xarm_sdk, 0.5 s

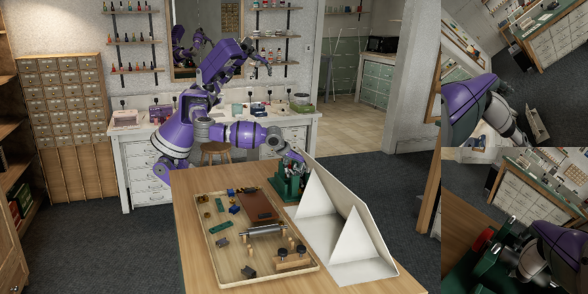R 537 -483 921, -1 2 -100, 95 30 0, 24, tips 14 26 124, 22 66 125, 5 65 125, -10 43 55. L 403 380 1205, 0 0 -100, -94 -34 0, 96, tips 15 12 123, 21 -106 124, 4 -106 125, -13 -107 122. Base. Camera 374 -1795 1580, -11 92 -37, 99 11 -2
right.set_servo_cartesian([536.5, -482.8, 921.3, -179.8, -1.2, 107.4])
right.set_gripper_position(215)
right.move_thumb(14.4, 26.3, 124.0)
right.move_index(21.5, 66.0, 125.4)
right.move_middle(4.7, 65.3, 125.2)
right.move_ring(-10.1, 43.3, 55.5)
left.set_servo_cartesian([402.8, 380.1, 1205.1, 179.8, 0.0, -70.1])
left.set_gripper_position(850)
left.move_thumb(15.1, 12.0, 123.1)
left.move_index(21.1, -105.7, 124.2)
left.move_middle(4.0, -106.2, 125.3)
left.move_ring(-12.5, -106.9, 121.6)
base.move(0.0, 0.0, 0.0)

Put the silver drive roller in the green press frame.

right.set_servo_cartesian([535.6, -481.7, 911.6, -180.1, 0.1, 107.4])
right.set_gripper_position(78)
right.move_thumb(19.8, 68.3, 104.1)
right.move_index(21.1, 44.8, 117.8)
right.move_middle(4.9, 44.4, 114.6)
right.move_ring(-10.1, 43.3, 55.4)
left.set_servo_cartesian([402.3, 380.7, 1205.0, 179.9, 0.0, -70.1])
base.move(-0.2, 0.0, 0.0)
